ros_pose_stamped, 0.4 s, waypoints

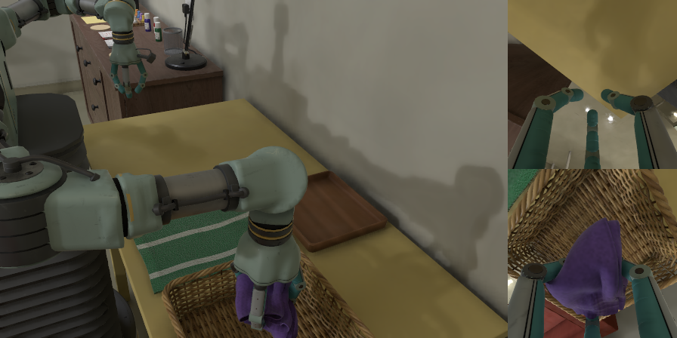R 413 -589 100, 0 1 -100, 34 -94 -1, 38, tips 0 -32 146, 21 12 147, -20 12 146. L 398 313 109, 0 0 -100, -28 -96 0, 32, tips 0 24 147, 21 -12 147, -21 -12 147. Base. Camera 191 -984 634, 37 76 -53, 91 -42 3
right_pose: {position: {x: 0.4129, y: -0.5894, z: 0.0999}, orientation: {x: -0.985, y: -0.173, z: 0.002, w: 0.003}}
right_gripper: {position: 0.0376}
right_thumb: {thumb_x: 0.0000, thumb_y: -0.0320, thumb_z: 0.1460}
right_index: {index_x: 0.0215, index_y: 0.0122, index_z: 0.1469}
right_middle: {middle_x: -0.0204, middle_y: 0.0119, middle_z: 0.1462}
left_pose: {position: {x: 0.3983, y: 0.3134, z: 0.1089}, orientation: {x: -0.990, y: 0.143, z: 0.001, w: 0.001}}
left_gripper: {position: 0.0321}
left_thumb: {thumb_x: 0.0000, thumb_y: 0.0238, thumb_z: 0.1471}
left_index: {index_x: 0.0210, index_y: -0.0118, index_z: 0.1468}
left_middle: {middle_x: -0.0211, middle_y: -0.0120, middle_z: 0.1466}
base: {forward: 0.0000, left: 0.0000, turn_left: 0.000}

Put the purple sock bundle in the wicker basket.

right_pose: {position: {x: 0.4123, y: -0.5931, z: 0.0310}, orientation: {x: -0.985, y: -0.173, z: 0.002, w: -0.003}}
right_gripper: {position: 0.0359}
right_thumb: {thumb_x: 0.0000, thumb_y: -0.0316, thumb_z: 0.1459}
right_index: {index_x: 0.0201, index_y: 0.0112, index_z: 0.1463}
right_middle: {middle_x: -0.0187, middle_y: 0.0111, middle_z: 0.1457}
left_pose: {position: {x: 0.3982, y: 0.3141, z: 0.1087}, orientation: {x: -0.990, y: 0.143, z: 0.001, w: 0.001}}
left_gripper: {position: 0.0323}
left_index: {index_x: 0.0209, index_y: -0.0116, index_z: 0.1469}
left_middle: {middle_x: -0.0210, middle_y: -0.0120, middle_z: 0.1466}
base: {forward: -0.0002, left: -0.0002, turn_left: 0.000}
